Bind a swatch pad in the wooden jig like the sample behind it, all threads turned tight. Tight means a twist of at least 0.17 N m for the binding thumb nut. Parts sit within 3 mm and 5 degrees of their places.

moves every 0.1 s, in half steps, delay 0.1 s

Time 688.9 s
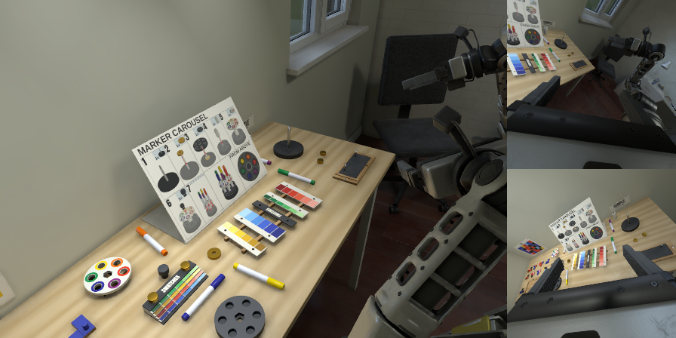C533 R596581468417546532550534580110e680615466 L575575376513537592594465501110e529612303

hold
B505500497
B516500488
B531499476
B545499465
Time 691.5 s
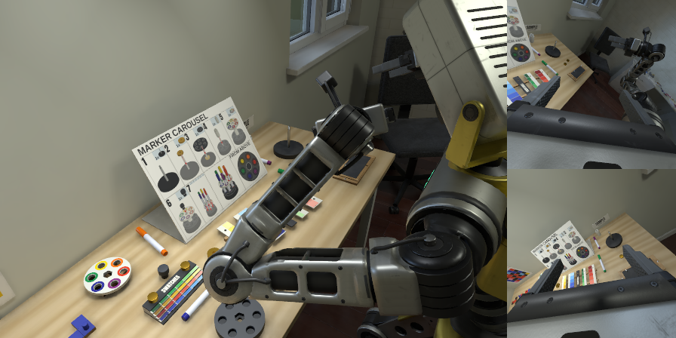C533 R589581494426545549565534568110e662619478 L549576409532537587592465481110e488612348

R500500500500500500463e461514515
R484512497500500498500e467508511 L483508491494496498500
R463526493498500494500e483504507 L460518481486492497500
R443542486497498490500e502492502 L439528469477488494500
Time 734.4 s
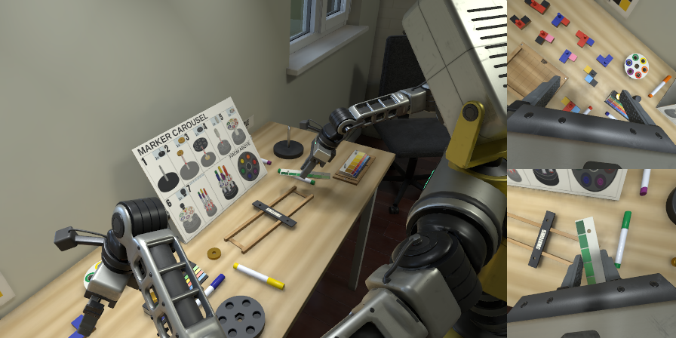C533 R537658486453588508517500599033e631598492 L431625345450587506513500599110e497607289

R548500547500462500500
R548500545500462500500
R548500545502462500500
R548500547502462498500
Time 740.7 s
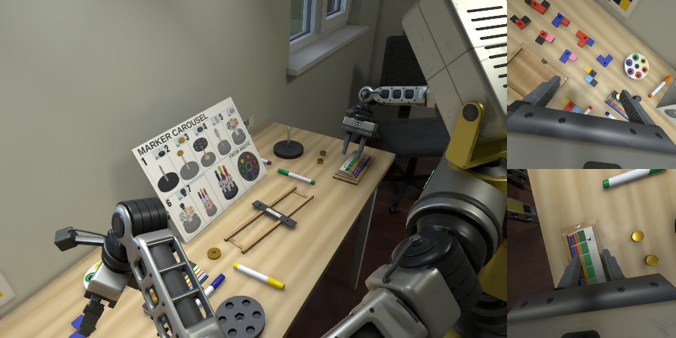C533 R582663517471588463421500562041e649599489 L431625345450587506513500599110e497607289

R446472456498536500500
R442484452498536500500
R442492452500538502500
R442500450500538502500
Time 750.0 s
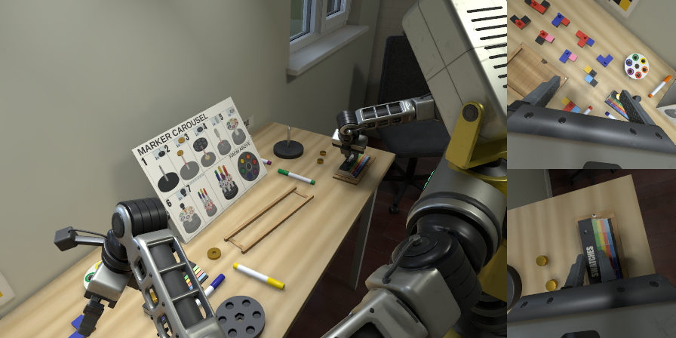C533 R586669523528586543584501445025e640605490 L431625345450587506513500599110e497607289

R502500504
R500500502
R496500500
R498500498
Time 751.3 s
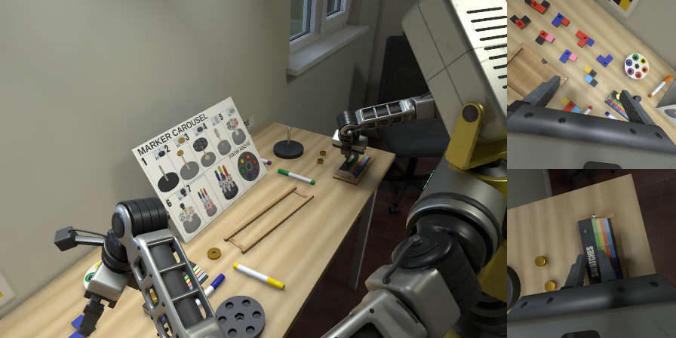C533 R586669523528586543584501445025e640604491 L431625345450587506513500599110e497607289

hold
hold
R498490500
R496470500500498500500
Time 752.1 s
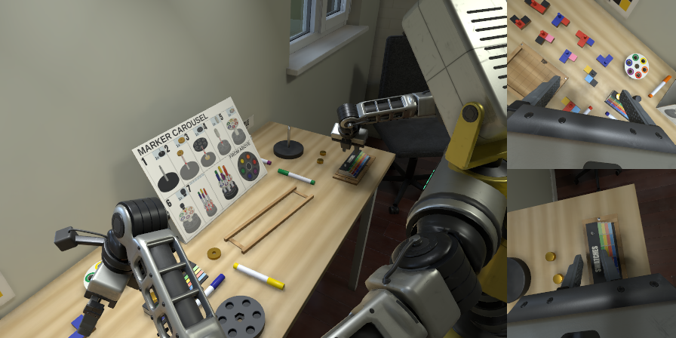C533 R583662524524586545588500452033e641602491 L431625345450587506513500599110e497607289

R445492510502464500500
R443504510502464500500
R445512510502464500500
R445518510502464500500
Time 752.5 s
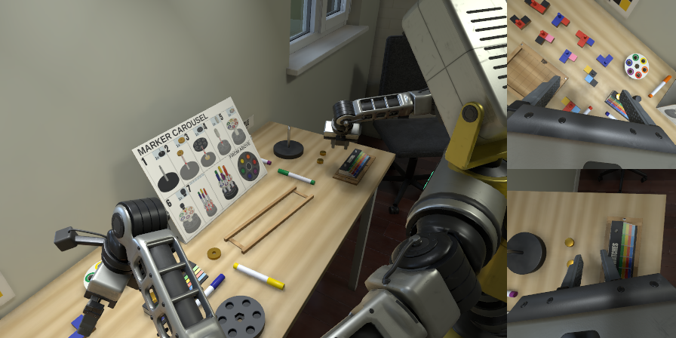C533 R572659526512585552597500477033e637602491 L431625345450587506513500599110e497607289

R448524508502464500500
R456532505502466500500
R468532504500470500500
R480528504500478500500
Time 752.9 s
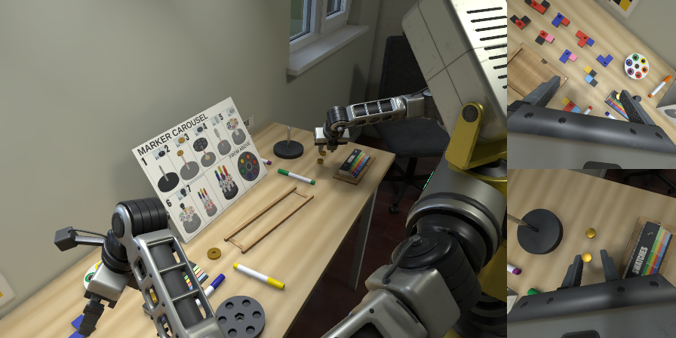C533 R561664527498584554600500503033e633604492 L431625345450587506513500599110e497607289

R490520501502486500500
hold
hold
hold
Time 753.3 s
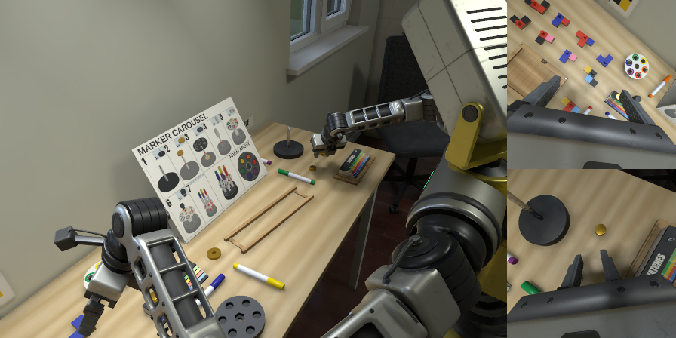C533 R559669528493584554599499515033e633606492 L431625345450587506513500599110e497607289

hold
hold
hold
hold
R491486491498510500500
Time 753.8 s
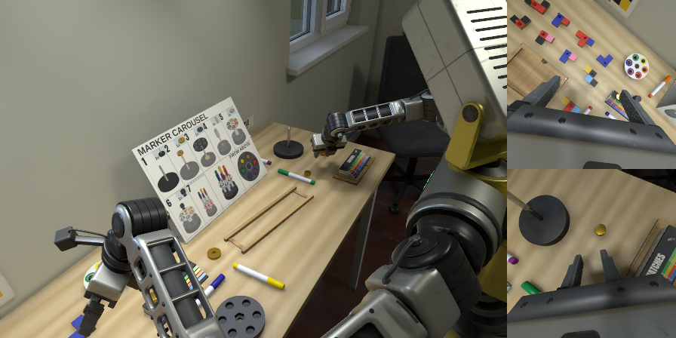C533 R559669528492584554599499515033e633606492 L431625345450587506513500599110e497607289

R482474479496522500500
R471476468496530500500
R467486460498532500500
R462496455498532500500e434504497
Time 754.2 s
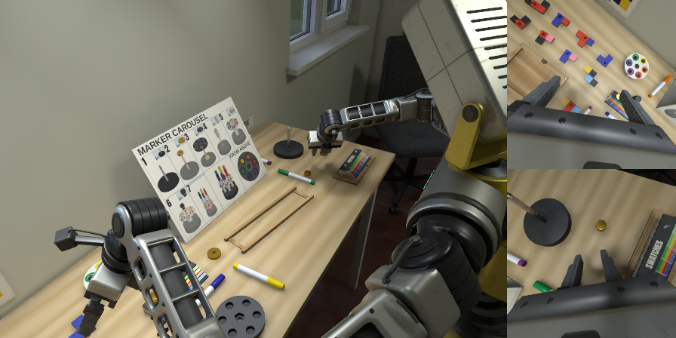C533 R555665524499585553600500501033e627606492 L431625345450587506513500599110e497607289

R462500453496534500500
R465508457496532500500
R469518460496528500500
R478522474498522500500
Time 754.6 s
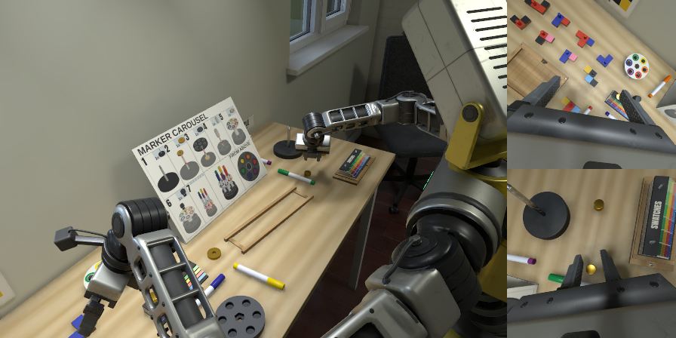C533 R547665514512586549597500477033e612608490 L431625345450587506513500599110e497607289

R489520487500516500500
R496512494
hold
R500500500500500502500
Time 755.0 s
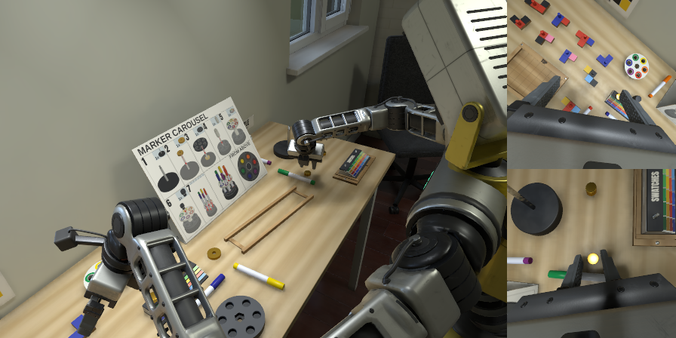C533 R544669510518586547594500465033e606610488 L431625345450587506513500599110e497607289

hold
hold
hold
hold
R500518502500502500500
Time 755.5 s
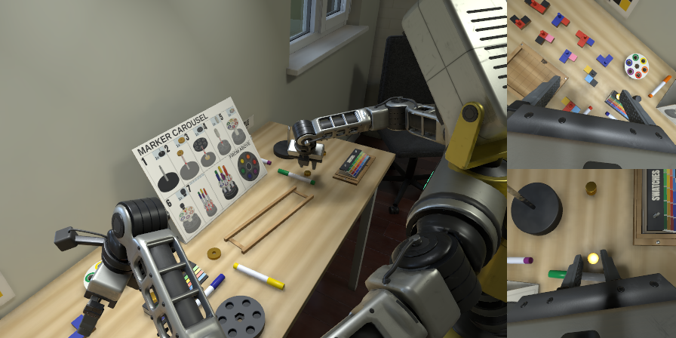C533 R544669510517587547594500465033e606610488 L431625345450587506513500599110e497607289

R502534504500506500500
R502538502
R500528500
R500516500
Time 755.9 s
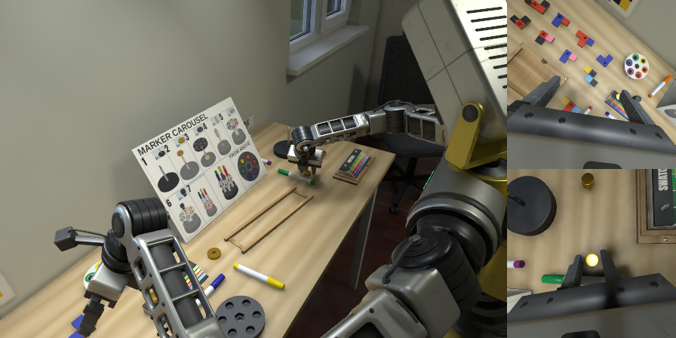C533 R545675510519587547593500462033e605613487 L431625345450587506513500599110e497607289

hold
hold
R500500500500500498485
hold
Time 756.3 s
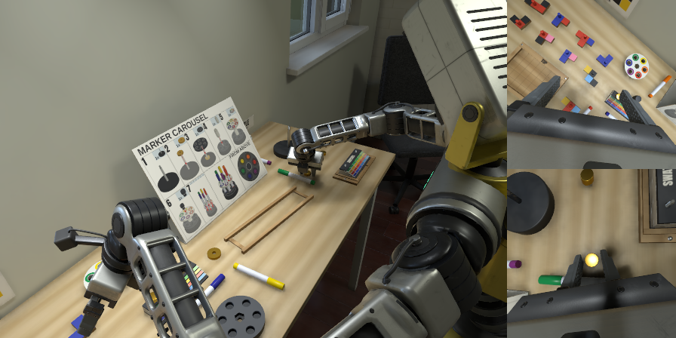C533 R544676510518587547593500463033e605614487 L431625345450587506513500599110e497607289

hold
hold
R500500500498500500492
hold
hold
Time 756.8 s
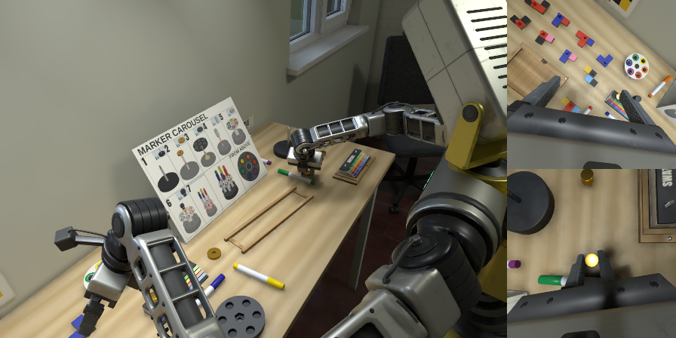C533 R544676510519587546593499463024e604614487 L431625345450587506513500599110e497607289

R502478500
R506458500502496502500
R516444499500486502500
R526444496500476500500
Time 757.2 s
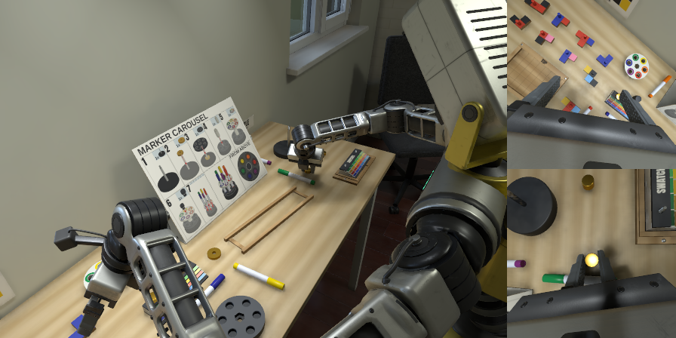C533 R545672510518587547593500464024e606612488 L431625345450587506513500599110e497607289

R540450495500470500500
R554460492500466498500
R563472489500466498500
R565480489500466500500
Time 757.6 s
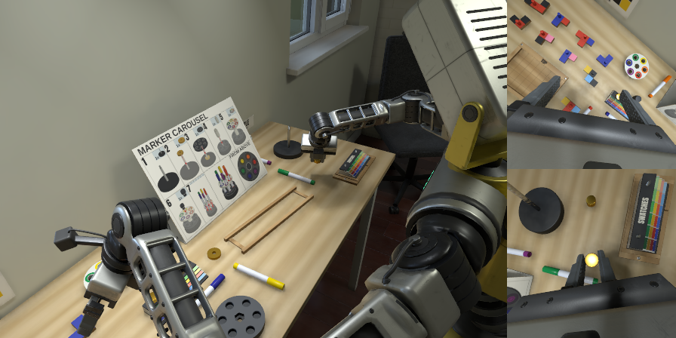C533 R553661509508587549599500485024e620606492 L431625345450587506513500599110e497607289

R567488489500466500500
R567492489500466500500
R567496489500466500500
R563500489498470500500
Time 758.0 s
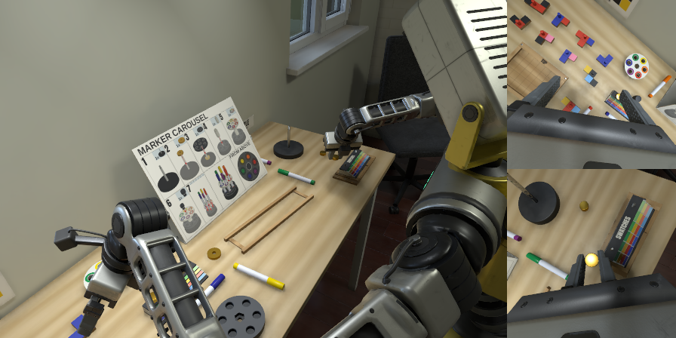C533 R568658507494586550599500511024e642602491 L431625345450587506513500599110e497607289

R547510490498476498500
R528518494500482498500
R512518499500490500500
R504514500
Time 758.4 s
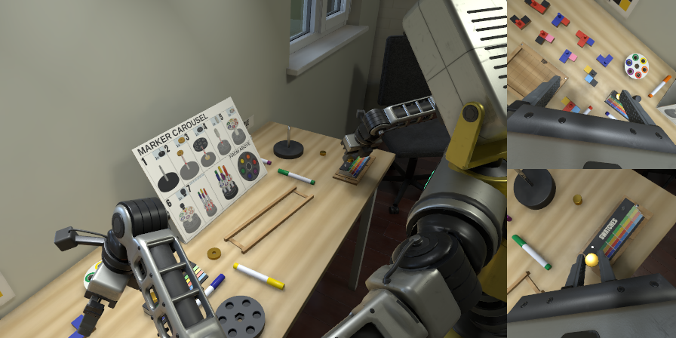C533 R578660505486587548596500529024e657599486 L431625345450587506513500599110e497607289

R500510500
R498508500
hold
hold
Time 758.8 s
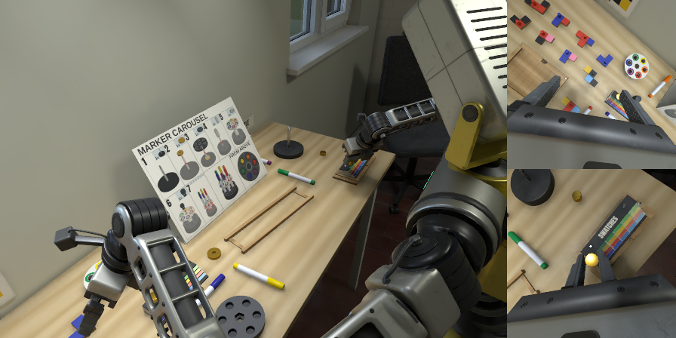C533 R579662505485587547595500531024e657599486 L431625345450587506513500599110e497607289

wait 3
R497500512
R494502523
R492504527
R492506527
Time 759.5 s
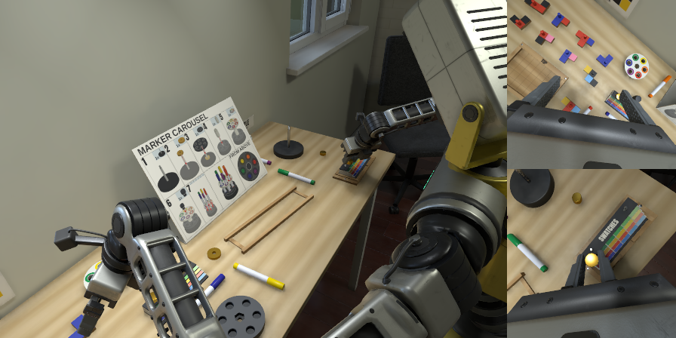C533 R578663507485587547595500530024e657599486 L431625345450587506513500599110e497607289

R494510521
R497512510502500500500
R498510504
R500508502
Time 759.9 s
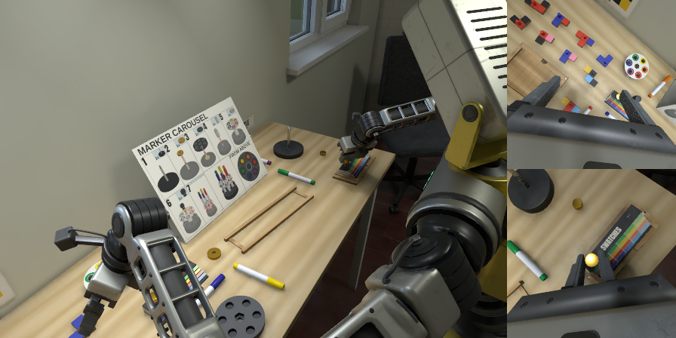C533 R577665512485587548595500531024e655600486 L431625345450587506513500599110e497607289

R500508500
R500508498
R500508498
R500508500
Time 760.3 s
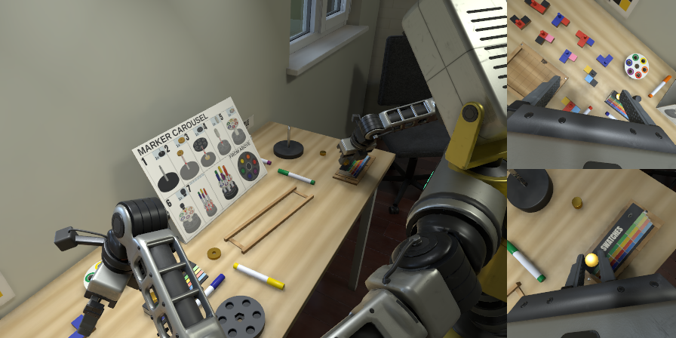C533 R576666512485586548595500531024e655601487 L431625345450587506513500599110e497607289

hold
hold
R500502500500500500510
hold
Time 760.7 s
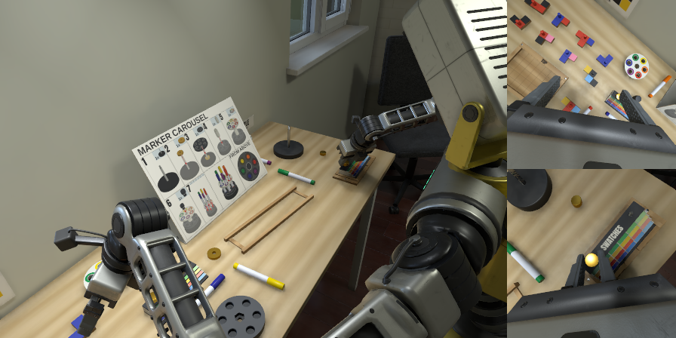C533 R576667512485586548595500531024e654601487 L431625345450587506513500599110e497607289

hold
hold
R500500500496500500500
R502500500486500495500
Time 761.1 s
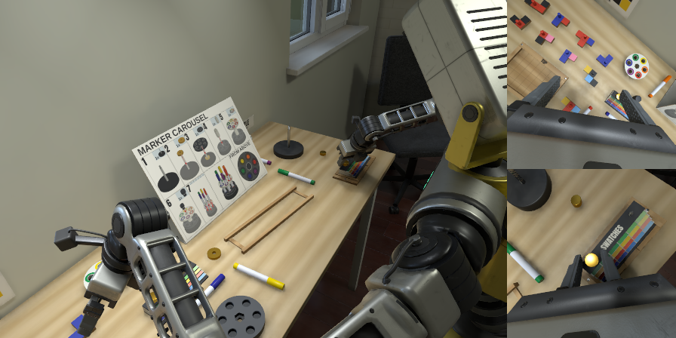C533 R576668512485587548595500531034e654601487 L431625345450587506513500599110e497607289

R502502500473500492500
R500502498467500490500e483494507
R500502498467500490500
R500502496467500490500
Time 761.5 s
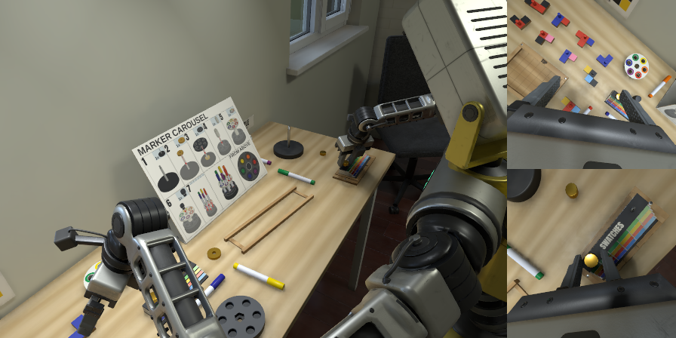C533 R577668511490595530595500530034e653600487 L431625345450587506513500599110e497607289

R502502496467500488500
R502500496467500488500
R500500496469492490500
R500500498481456493500
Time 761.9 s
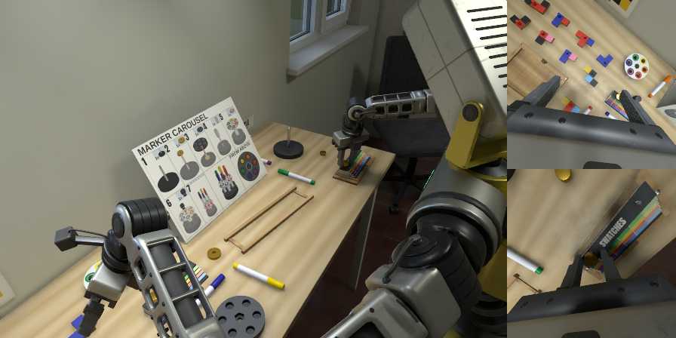C533 R577668511498600505595500531034e647601489 L431625345450587506513500599110e497607289

R500500500494414496500
R502500498500394498500
R500500500500392500500e502494500
R500500502500392500500
